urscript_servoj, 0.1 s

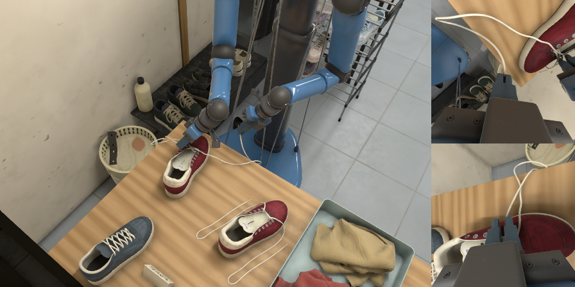R joints -29 9 92 -36 -92 116, 524 -121 892, 38 -46 -80, -92 -8 -39, 11. L joints -20 -20 126 20 -80 63, 356 39 911, 28 -45 -85, 59 -61 52, 3. Torso joints 739. Base. Camera 1162 424 2039, -50 -31 -81, -55 84 2
servoj([-0.5035, 0.1518, 1.5989, -0.6317, -1.6053, 2.0235]) # right
rq_move(225) # right
servoj([-0.3435, -0.3484, 2.1930, 0.3414, -1.3980, 1.0979]) # left
rq_move(248) # left
set_torso([0.739])
set_base([0.000, 0.000, 0.0000])

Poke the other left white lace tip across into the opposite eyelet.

servoj([-0.5021, 0.1522, 1.5948, -0.6300, -1.6025, 2.0243]) # right
rq_move(215) # right
rq_move(255) # left
set_base([0.000, 0.000, 0.0002])
